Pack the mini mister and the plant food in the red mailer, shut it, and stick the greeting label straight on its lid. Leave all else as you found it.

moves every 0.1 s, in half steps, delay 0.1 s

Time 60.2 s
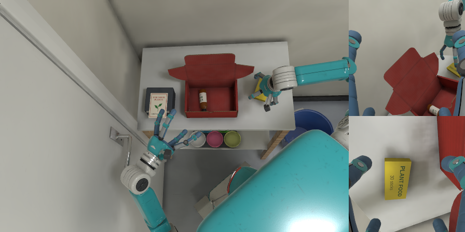C570 R544772365485596522456473585106t500440623i559500623m500559623r440500623e624724359 L467709317560504580579482441126t500573623i573500623m500427623r427500623e449761229

R535536538502512498500
R512510513
hold
hold
R493520509487502496500
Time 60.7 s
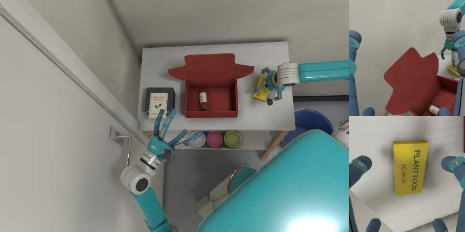C570 R552780374489596525463473589106t500440623i559500623m500559623r440500623e629722356 L467709317560504580579482442126t500573623i573500623m500427623r427500623e450761229

R486540520474502489500
R485548524470500488500
R487546522472500487500
R490540515481502490500
R495534509489502495500
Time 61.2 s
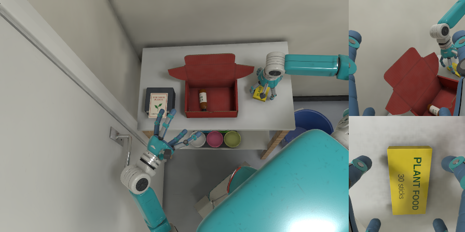C570 R549792379499600503463496593106t500440623i559500623m500559623r440500623e620727359 L467709317560504580579482442126t500573623i573500623m500427623r427500623e450761229

R498530502496500499500
R500524500
R502514500
hold
hold
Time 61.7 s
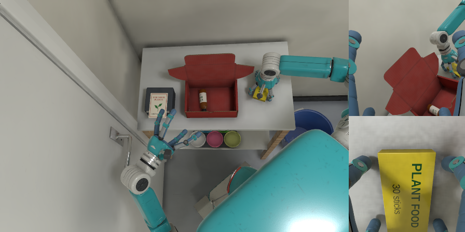C570 R548799380500600500463500593106t500440623i559500623m500559623r440500623e616731359 L467709317560504580579482442126t500573623i573500623m500427623r427500623e450761229

Rt500506500i496500500m500495500r504500500
Rt500514500i488500500m500487500r512500500
Rr512500500
Ri488500500m500488500r512500500
Ri490500500m500495500r510500500
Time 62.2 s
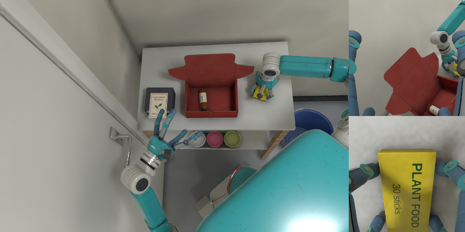C570 R548799380500600500463500593083t500452623i549500623m500549623r451500623e616731359 L467709317560504580579482442126t500573623i573500623m500427623r427500623e450761229

Rt500502500i495500500m500495500r505500500
Rt500495500m500495500
Rt500499500i492500499m500490499r509500499
Rt500504500i487500498m500486498r514500498
Rt500505500i487500498m500486498r515500498
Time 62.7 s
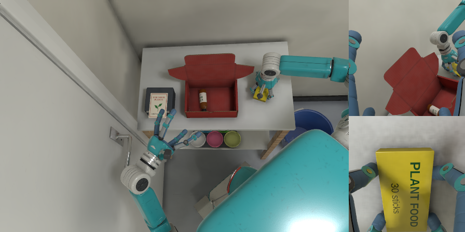C570 R548798380500600500463500593081t500451623i545500623m500545623r454500623e616731359 L467709317560504580579482442126t500573623i573500623m500427623r427500623e450761229

Ri490500499
hold
hold
R500474498 Lt500492500i491500500m500509500r509500500
R497448492 Lt500488500i488500500m500512500r512500500
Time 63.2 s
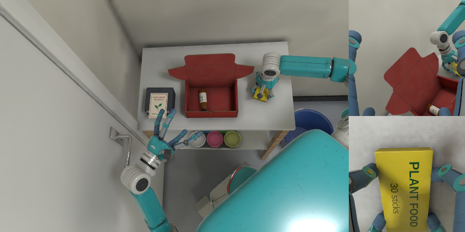C570 R548798380500600500463500593079t500451623i542500623m500543623r454500623e616731359 L467709317560504580579482442126t500573623i573500623m500427623r427500623e450761229

R492434465500494500500m499488499 Lt500489500i489500500m500511500r511500500
R483430432500488500500i492500499m499488499 Lt500491499i490500499m500510499r510500499
R481428416500486500500m499488499 Lt500494500i489500500m500511500r511500500
R479430416498486500500i496500499 Lt500495500i489500500m500511500r511500500
R474436423498486500500 Lt500495500i488500500m500512500r512500500
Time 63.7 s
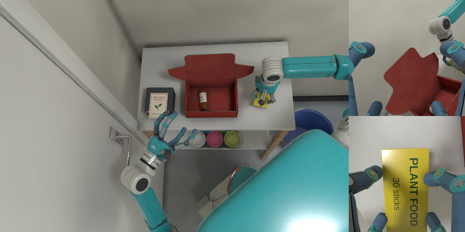C570 R545780365500600500455500589075t500455623i534500622m500544623r455500623e617726361 L468709317560504580579482441098t500557623i554500623m500446623r446500623e450761229

R474446437500488500500m500487498 Lt500494500i488500500m500512500r512500500
R486470467 Lt500492500i488500500m500512500r512500500
Lt500491500i488500500m500512500r512500500
Lt500491500i488500500m500512500r512500500
Lt500492500i488500500m500512500r512500500
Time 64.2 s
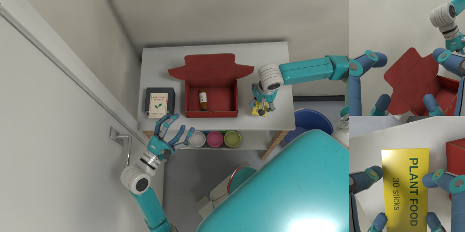C570 R541772355500600500450500586075t500455623i533500621m500544623r455500623e612727363 L468709317560504580579482442070t500546623i538500623m500462623r462500623e450761229

R500496498 Lt500488500i489500500m500511500r511500500
Lt500488500i494500500m500506500r506500500
Lt500488500i496500500m500504500r505500500
Lt500498499i496500499m500504499r504500499
Lt500492497i484500494m500516494r515500494
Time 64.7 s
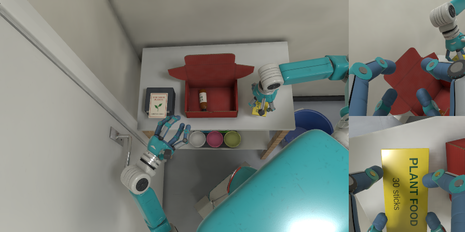C570 R541771355500600500450500586075t500455623i533500621m500544623r455500623e612727363 L468709317560504580579482442043t500530623i526500623m500474623r474500623e450761229

R502504500 Lt500495500i499500500m500501500r501500500
R502530500 Lt500491498i490500496m500510496r510500496
R502556500 Lt500484494i481500490m500519490r519500490
R500566500 Lt500499500i501500500m500499500r499500500
R500566500 Lt500505503i512500505m500488505r488500505
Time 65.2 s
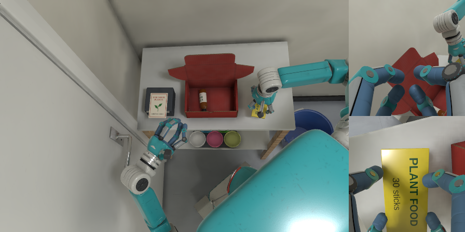C570 R541780355500600500450500586075t500455623i533500621m500544623r455500623e613729361 L468709317560504580579482442012t500517619i509500617m500491617r491500617e450761229

R500562498 Li516500507m500484507r484500507
R502554500
R502538500 Lr496500501
R502524498i500500501m500488498r513500498 Li502500500
R500512498t500496501i507500502m500495500r506500500 Lm500499500
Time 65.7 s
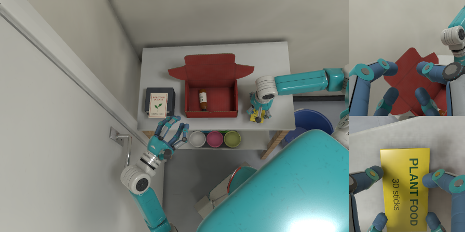C570 R541795355500600500450500586075t500455623i533500621m500544623r455500623e613735357 L468709317560504580579482442035t500525623i524500623m500476623r476500623e450761229

Rt500491501i518500503m500506501r495500501
Rt500488500i523500502m500517501r485500501
Ri524500500m500519500r484500500
Ri523500499r490500499
Ri511500498m500505499
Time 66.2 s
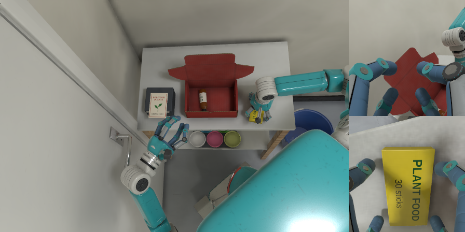C570 R541796355499600500450500586098t500444624i554500624m500555624r445500624e613736356 L467709317560504580579482442036t500525623i525500623m500475623r476500623e450761229

Ri502500500
Ri497500500
hold
hold
hold
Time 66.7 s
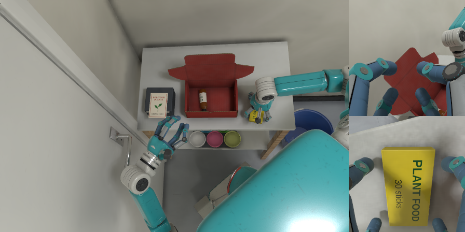C570 R541796355500600500450500586102t500443623i558500623m500558623r442500623e613736356 L467709317560504580579482442036t500525623i525500623m500475623r475500623e450761229

R500504500
R500512500
R500518500
R498516498500498500500
R500508498
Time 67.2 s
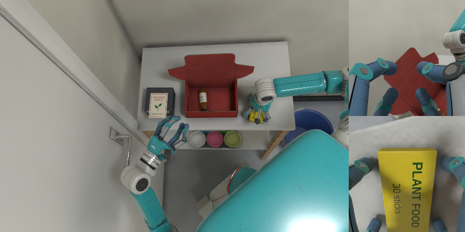C570 R541799355500600500450500586102t500443623i558500623m500558623r442500623e613737355 L468709317560504580579482442036t500525623i525500623m500475623r475500623e450761229

hold
R502498500
Rt500507500i490500500m500491500r509500500
Rt500511500i487500500m500488500r512500500
Ri487500500m500488500r512500500
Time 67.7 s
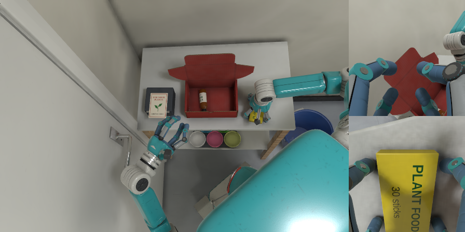C570 R541800355500600500449500586095t500446623i554500623m500554623r446500623e612737355 L468709317560504580579482442036t500525623i525500623m500475623r475500623e450761229

Rt500507500i489500500m500489500r511500500
Rt500504500i494500500m500495500r505500500
Rt500495500i497500500m500497500r503500500
Rt500498500i492500499m500492499r508500499
Rt500503500i486500499m500487499r514500499
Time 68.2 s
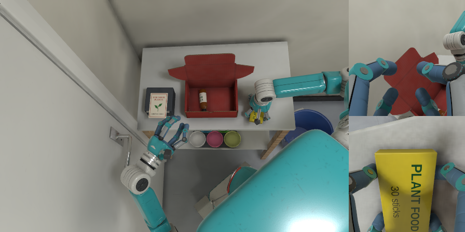C570 R541800355500600500449500586082t500451624i546500623m500546623r454500623e612737355 L468709317560504580579482442036t500525623i525500623m500475623r475500623e450761229

Ri486500498m500486498r515500498
Rt500506500i489500499
hold
hold
R500474500
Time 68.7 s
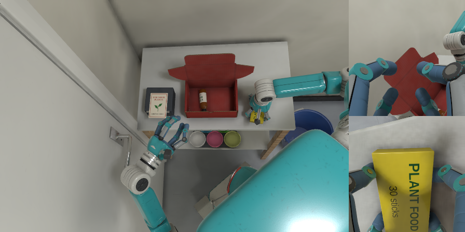C570 R541800355500600500449500586079t500451624i541500623m500544623r455500623e612737355 L468709317560504580579482442036t500525623i525500623m500475623r475500623e450761229

R498446498
R486420500500496500500m499488499
R472404499500492500500m499488499
R462400501500488500500
R452408504500488500500e445460545
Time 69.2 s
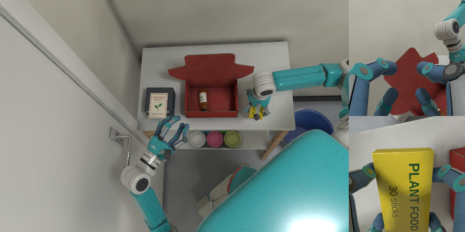C570 R536782355500600500445500584079t500451624i541500623m500544623r455500623e610733360 L468709317560504580579482442036t500525623i525500623m500475623r475500623e450761229

R435432512500488500500e429456545
R420454520500488498500
R410478525498488500500m499488498
R405500532498488500500m499488498
R408518540500488500500m498488498
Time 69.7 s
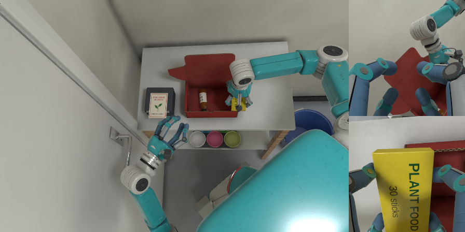C570 R516769360500600499436501577079t500451624i541500623m500544623r455500623e590725369 L467709317560504580579482442036t500525623i525500623m500475623r475500623e450761229

R416526541502490502500m498488499
R451518524m498488499
R485504508m498488499
Rm498488498
Rm498488498
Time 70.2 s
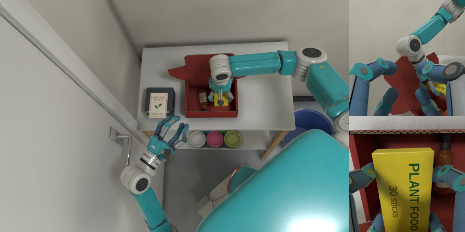C570 R502774367500600500432500573079t500451624i541500623m500544623r455500623e574725368 L468709317560504580579482442036t500525623i525500623m500475623r475500623e450761229

R502502498i490499499m498488498r515499498
R502524498i490499499m498488499
R504546498500498500500i490499499m498488499
R504558500i490499499m497488499
R504558500m497488498r515499498
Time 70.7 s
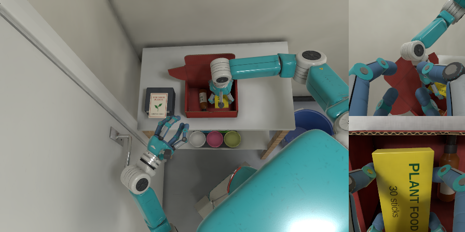C570 R502779367500600500431500573079t500451624i541500623m500544623r455500623e574727367 L468709317560504580579482442036t500525623i525500623m500475623r475500623e450761229

R504556500i490499498m497488498r514499498
R504554498i490499498m497488498r514499498
R502540500i491499498m497488498r514499498
R502530500i491499499m497488499
R500522500i491499499m497488499r514499499
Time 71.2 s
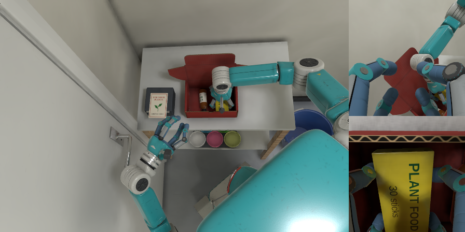C570 R502795367500600500431500573079t500451624i541500623m500544623r455500623e574733363 L467709317560504580579482442036t500525623i525500623m500475623r475500623e450761229

R500518498t500504500i493499499m498491499r511499499
R500510498t500501500i498500500m499497500r504500500
Rt500499500i501500500m500501500r499500500
Rt500498500i502500500m500502500r498500500
Rt500497500i503500500m500503500r497500500
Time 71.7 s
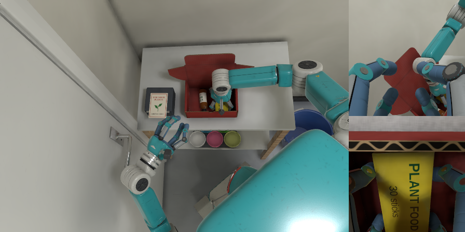C570 R502799367500600500431500572082t500450624i543500623m500545623r453500623e574735362 L467709317560504580579482442036t500525623i525500623m500475623r475500623e450761229

R502496500t500496500i504500500m500504500r496500500
Rt500494500i511500500m500509500r493500500
Rt500497500i509500500m500507500r495500500
Rt500501500m500504500
hold
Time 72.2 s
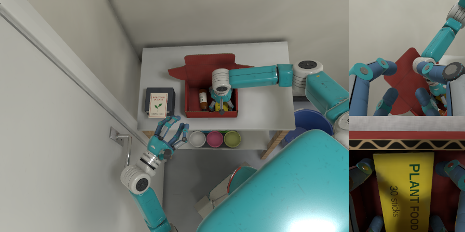C570 R502799367500600500431500572095t500444624i551500623m500553623r447500623e574735362 L467709317560504580579482442036t500525623i525500623m500475623r475500623e450761229

hold
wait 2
R500456498
R500412498
R500394498e504458530
R501400494t500504500i495500500m500497500r504500500
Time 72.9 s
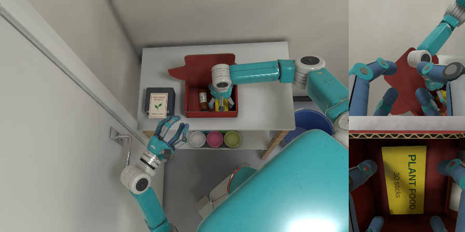C570 R502787367499600500431499572093t500447624i554500623m500554623r446500623e575732364 L467709317560504580579482441036t500525623i525500623m500475623r475500623e450761229

R500422480t500512500i487500500m500489500r512500500
R499442462m500489500
R500452454i488500500m500489500r512500500
R499456456t500504500i488500500m500488500r512500500e489484505
R499472472t500505500i488500500m500488500r512500500e491482507
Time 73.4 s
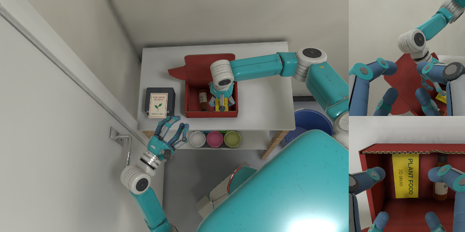C570 R502770360500600500431500572072t500458624i542500623m500543623r457500623e574725368 L467709317560504580579482441036t500525623i525500623m500475623r475500623e449761229

R501490490t500512500i488500500m500488500r512500500
Rt500513500i490500500m500488500r511500500
Rt500512500i495500500m500494500r506500500
Ri496500500m500495500r505500500
Rt500504498i495500498m500494498r506500498 B500500499
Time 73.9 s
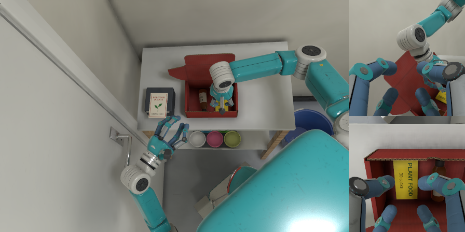C570 R502767357500600500431500573041t500473624i526500623m500527624r473500623e573723369 L467709317560504580579482442036t500525623i525500623m500475623r475500623e450761229

Rt500501500i499500500m500498500r502500500 B499500490
Rm500499500 B497500474
R504496498i501500501 B495500456
R506496497r499500500 L506496497 B494499444
B494497439
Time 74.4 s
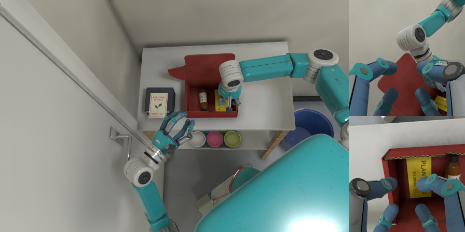C570 R512767357500600500438500578036t500475624i525500623m500525623r476500623e581723365 L474709321567504574574482435036t500525623i525500623m500475623r475500623e448761233

B494495439
B495494446
B496492461
B498490480
hold
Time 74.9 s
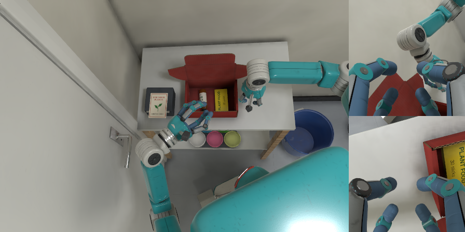C570 R531767357500600500452500588036t500475624i525500623m500525623r475500623e602723352 L487709328578504562562482423036t500525623i525500623m500475623r475500623e447761247

R498498500 L498498498
hold
hold
hold
hold
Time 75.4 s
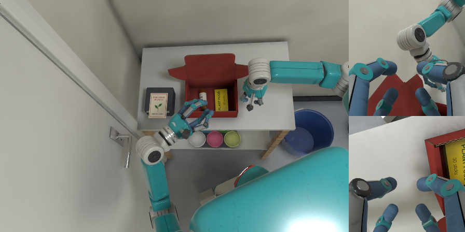C570 R531767358500600500453500588036t500475624i525500623m500525623r475500623e603723351 L487709329579504561561482423036t500525623i525500623m500475623r475500623e447761248

hold
hold
hold
R506488503504484501500 L500508518495500509500 B500500500
R513480508508470501500 L501518540488498518500
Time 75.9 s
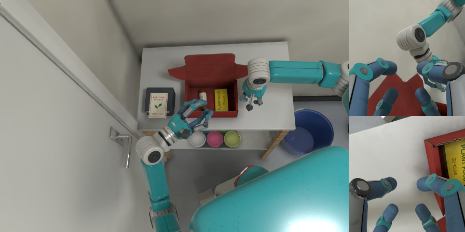C570 R531767358500600501451499587036t500475624i525500623m500525623r475500623e602723351 L487709329579504562561482423036t500525623i525500623m500475623r475500623e447761248

R516478514508464501500 L502522550485498522500
R515478510508464503500 L504522546485498522500
R517476508508464503500 L503520540487498522500
R517476510508464503500 L502520546487500522500
R516478512508466503500 L502522548485500522500
